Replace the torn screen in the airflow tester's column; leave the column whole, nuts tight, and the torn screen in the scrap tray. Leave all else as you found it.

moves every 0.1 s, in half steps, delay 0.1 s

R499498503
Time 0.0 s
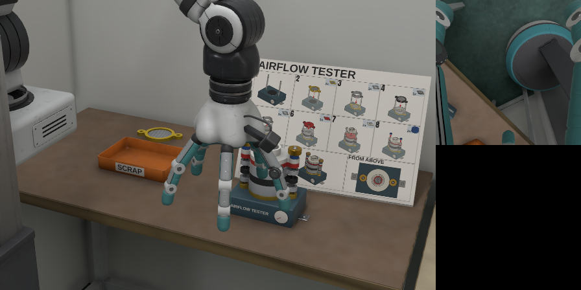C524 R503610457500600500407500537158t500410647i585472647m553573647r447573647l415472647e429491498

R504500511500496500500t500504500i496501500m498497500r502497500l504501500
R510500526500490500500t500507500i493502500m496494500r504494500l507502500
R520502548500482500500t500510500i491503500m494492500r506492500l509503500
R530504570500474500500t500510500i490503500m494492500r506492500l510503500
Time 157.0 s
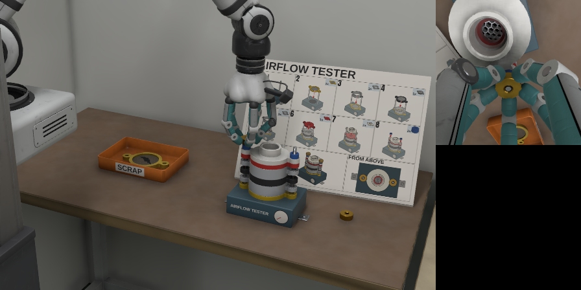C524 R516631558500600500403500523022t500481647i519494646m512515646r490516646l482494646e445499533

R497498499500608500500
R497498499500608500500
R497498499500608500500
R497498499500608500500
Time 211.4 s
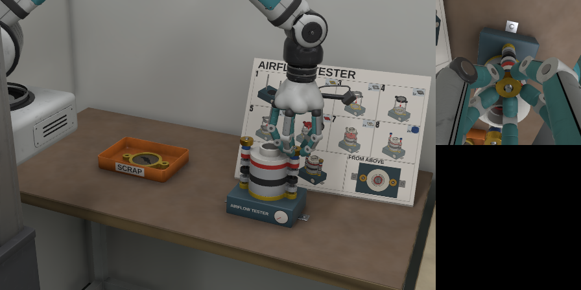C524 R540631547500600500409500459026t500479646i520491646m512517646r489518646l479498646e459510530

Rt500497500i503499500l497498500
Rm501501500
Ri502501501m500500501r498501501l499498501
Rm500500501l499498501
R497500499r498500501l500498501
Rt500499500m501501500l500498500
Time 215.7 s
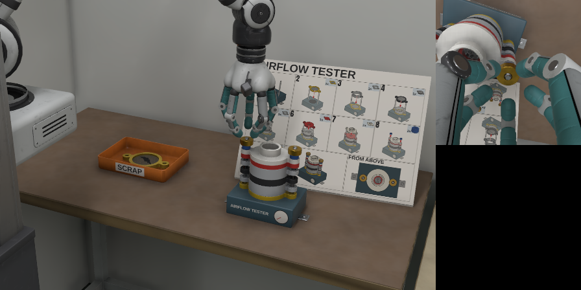C524 R515627558499600500450500587038t500473646i525492647m516521646r484522647l475492647e442497532

R500522500t500503500i497501500m498498500r502497500l503501500
R497510499t500504500i495502500m497497500r503496500l505502500
hold
Rt500504500i495502500m498496500r503496500l505502500
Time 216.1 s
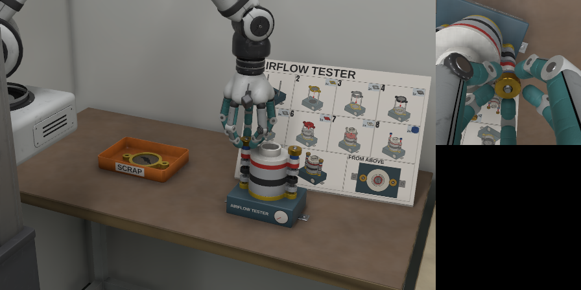C524 R515632558500600500449500586032t500476646i523493647m514520646r486519647l478493647e445499533

Rt500504500i495501500m498496500r503496500l505502500
Rt500504500i495501500m498496500r503496500l501500500
Rt500499500i499500499m497496500r503496499
Rt500501499i496501498m498498499r502497498l505501498
Rt500506497i491503495m496494496r505493495l511504495
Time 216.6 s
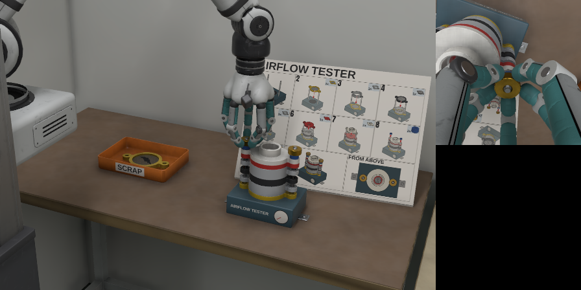C524 R515631558500600500449500586025t500478647i519494647m512516647r488516647l479493647e445499533

R499500498500524500500t500509496i488504494m494492494r507491494l514505493
R499498498500568500500
R497498499500598500500t500507497r506491495l513503494
R497498499500608500500i489505494m493493495r504490495l513501494
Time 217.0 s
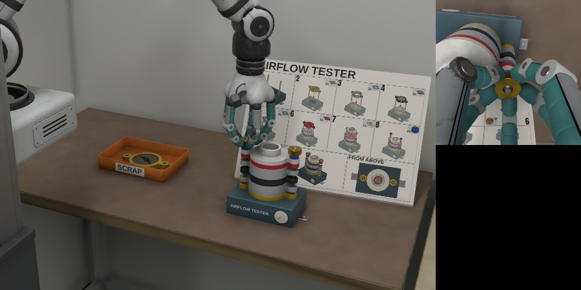C524 R516632558500600500479500598023t500480646i518493647m512515646r490516646l481496647e445499533

R497498499500608500500i489506494l513500494
R497498499499610498500m492494495r504489495l513499494
R497498499499610498500
R497498499500610500500
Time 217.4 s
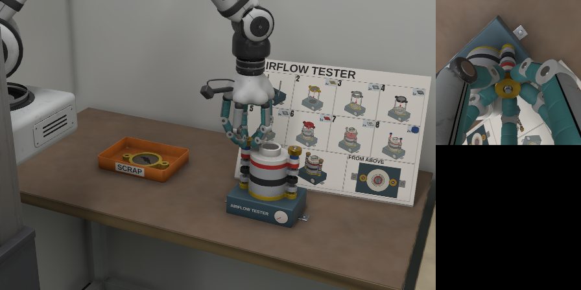C524 R516632558500600500555500584023t500480646i518493647m512515646r490516646l481495647e445499533

R497498499500610500500i490507494r503489495l513499494
R497498499500610500500t500508496i488508493m491492494r504488493l515499493
R497498499502610499500i487509492m490491493r505486492l516499492
R497498499502610499500t500510495i485509491m489490492r506485491l518500491
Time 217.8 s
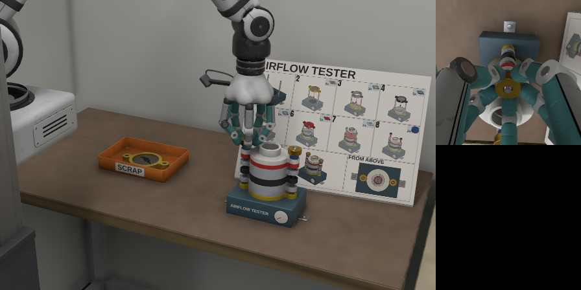C524 R516632558500600500598500519022t500480646i518493647m512515646r490516646l481495647e446499533

R496498499500610500500r505485492
R496498499500610500500
R497498499500610500500i486509491l518499491
R497498499500610500500
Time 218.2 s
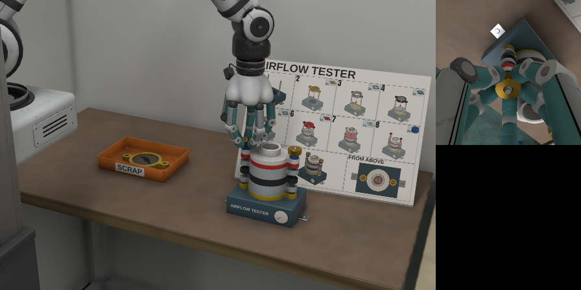C524 R516632558500600500582500443022t500481646i518493647m512514646r491516646l481495647e445499533

R497498499500610500500
R497498499500610500500i486511492r502483492
R497496499500612500500m486492493r501482492l517499492
R497498499500612500500i487513491
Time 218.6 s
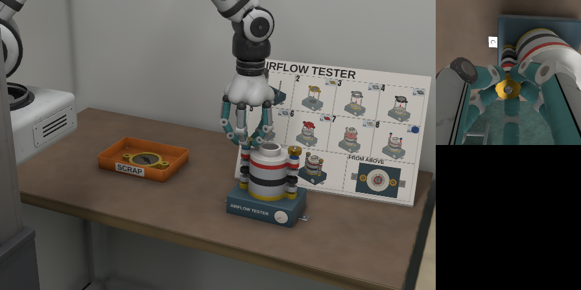C524 R516632558500600500516500401022t500481646i517492646m514512645r493518646l481496647e446499533

R496498499500612500500m484496493r497479491l519495491
R496496499499612498500i489517491m481499493l520490491
R496498499500588500500
R496498501500544500500
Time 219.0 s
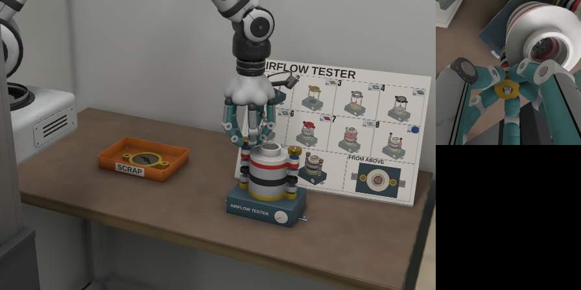C524 R516632558500600500442500419022t500481646i516492646m516510645r491517646l481497647e445499533

Rt501508496i490515492m480499493r501480491l519497490
R493498498500504500500t501507496r502479491l514506492
Rt501507496i492514493l511510493
Rt500504498i495503497m493497497r503490496l506505497
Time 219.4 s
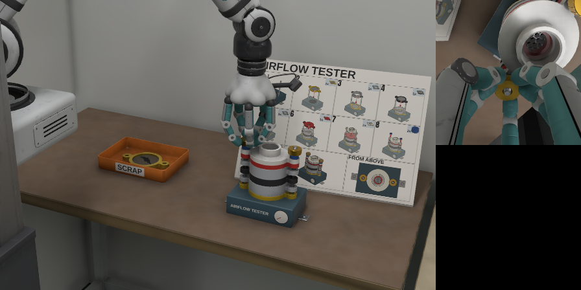C524 R516632558500600500433500425022t500482645i516497645m514511645r489519647l487486645e446499533

R492496501t500501500i499497500m501500500r501500500l501500500
Rt500499500i500497500r499500500l500499500
Ri499497500m499502500r498500500
Rt500499499i499497499m499502499l499500499
Rr499501499l499500499
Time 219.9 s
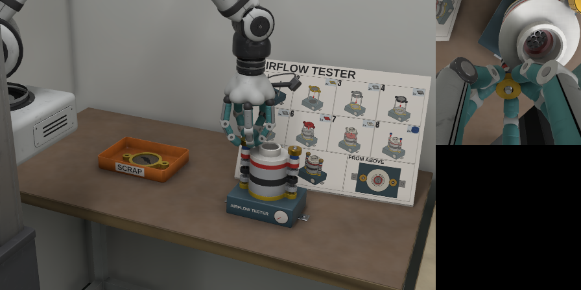C524 R516631558500600500433500426026t500480646i519494647m518511645r489520647l486485646e445499533

Rt500497500i501497499m500504500r498503500l496499500
Rt500497500m500504500l497499500
Rr499502500
R497490499t500500499i500499499m500501500
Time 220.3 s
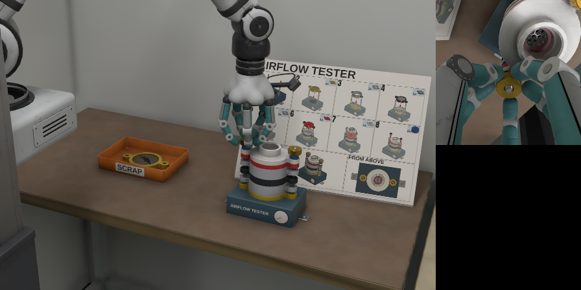C524 R515631558500600500432500426031t500477646i520491646m517514645r487522647l483484645e445499533

R497476499t500501500i499499499m500499500
R495456498t500497500i505498499m501504500r497502500l494502500
R487438494t500492501i510499501m502508501r495504500l489503501
R470434488t500488501i513499501m504512501r493507500l486503501
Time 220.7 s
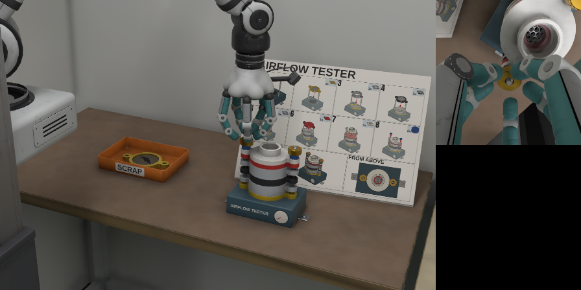C524 R515627558500600500433500426033t500477645i520490645m518515645r487522647l482485645e443497532

R446444479t500487501i513498501m505513501r492508500l486501501
R426458472t500488501i512497501m506512501r492509500l486499501
R412466468t500488500i512497500m506511500r492509500l487498500
R412472468t500489500i512497500m507511500r493510500l488497500
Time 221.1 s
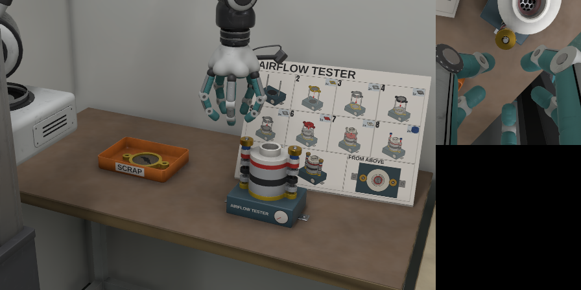C524 R505615554500600500433501426059t500462647i535488646m522529646r478530647l466487647e429490527

R419476470t500489500i512497500m507510500r493510500l488497500
R433480475t500492500
R453486483
R476492492m501502500
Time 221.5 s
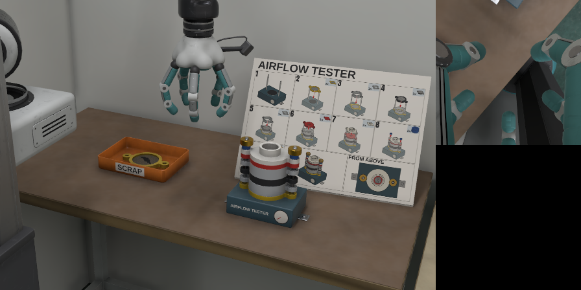C524 R488610548501600501433501426086t500449647i548485647m530541646r470541647l452484647e412484522

R492496496
hold
hold
hold
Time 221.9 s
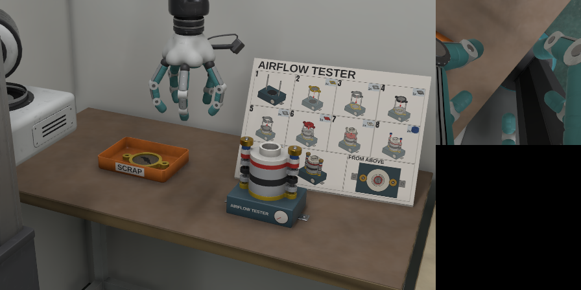C524 R485609547500600500433500426089t500447647i550484647m531542646r469543647l450484647e409484520

hold
R502500499
hold
hold
hold
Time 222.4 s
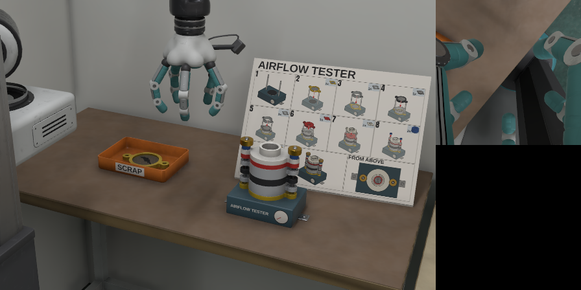C524 R485609547500600500433500426089t500447647i550484647m531542646r469543647l450484647e409484521

hold
hold
hold
hold
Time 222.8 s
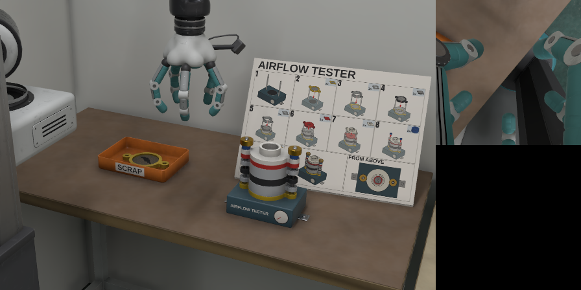C524 R485609547500600500433500426089t500447647i550484647m531542646r469543647l450484647e409484521

hold
hold
hold
hold
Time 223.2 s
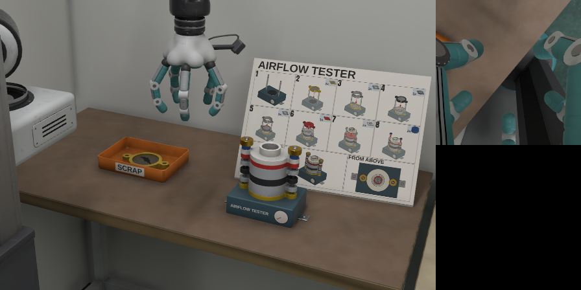C524 R485609547500600500433500426089t500447647i550484647m531542646r469543647l450484647e409484521

done
